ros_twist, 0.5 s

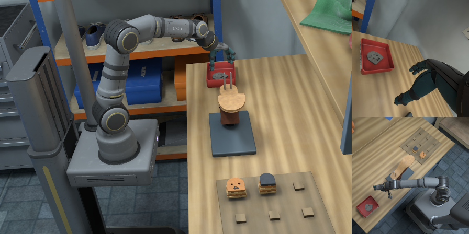R 423 340 157, 0 1 -100, 81 59 1, 72, tips 13 -3 105, 18 81 105, 3 82 105. Base. Camera 444 -1151 1002, -12 80 -58, 99 7 -10

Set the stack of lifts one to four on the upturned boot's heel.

twist: {linear: {x: 0.011, y: -0.202, z: 0.121}, angular: {x: -0.01, y: -0.01, z: -0.18}}
gripper: {position: 0.072}
thumb: {thumb_x: 0.000, thumb_y: 0.000, thumb_z: 0.000}
index: {index_x: 0.000, index_y: 0.000, index_z: 0.000}
middle: {middle_x: 0.000, middle_y: 0.000, middle_z: 0.000}
cmd_vel: {linear: {x: 0.000, y: 0.000}, angular: {z: 0.000}}
